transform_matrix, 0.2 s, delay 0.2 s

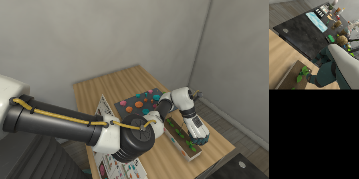R 186 -733 131, -4 -1 -100, -82 -57 4, 20, tips 15 22 124, 15 71 125, 6 44 74, -10 40 66, -21 39 60. Base. Camera -135 -491 697, 77 6 -63, 4 -100 -5
matrix: 0.569 -0.821 -0.036 0.186 -0.822 -0.569 -0.013 -0.733 -0.010 0.037 -0.999 0.131; gripper: 0.020; thumb: 0.015 0.022 0.124; index: 0.015 0.071 0.125; middle: 0.006 0.044 0.074; ring: -0.010 0.040 0.066; little: -0.021 0.039 0.060
base: 0.000 0.000 0.000

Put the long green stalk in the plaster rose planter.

matrix: 0.758 -0.652 -0.033 0.176 -0.653 -0.757 -0.021 -0.767 -0.012 0.038 -0.999 0.142; thumb: 0.016 0.023 0.124; ring: -0.010 0.040 0.065
